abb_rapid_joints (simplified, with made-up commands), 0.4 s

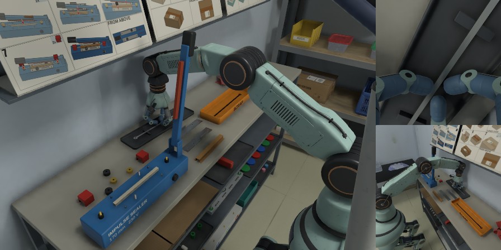R joints 4 46 53 1 71 2, 631 -39 852, -1 0 -100, 100 -10 -1, 15, tips 0 -15 132, 13 8 133, -14 8 133. Torso joints 165. Base. Camera 4 665 1489, 47 -68 -57, -82 -58 1
MoveAbsJ [3.5,45.8,52.7,0.8,71.1,1.9], v10, fine, tool0;
g_MoveTo 14.6;
Set_thumb [0.0,-14.9,132.4];
Set_index [13.2,7.8,132.9];
Set_middle [-13.5,7.8,132.5];
Set_torso [165.2];
Set_base [0.0,0.0,0.0];

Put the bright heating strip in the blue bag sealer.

MoveAbsJ [3.6,45.8,53.1,0.8,70.7,1.8], v10, fine, tool0;
g_MoveTo 5.7;
Set_thumb [0.0,-9.9,132.4];
Set_index [8.2,4.8,132.9];
Set_middle [-9.5,5.8,132.5];
Set_base [-0.1,0.2,0.0];
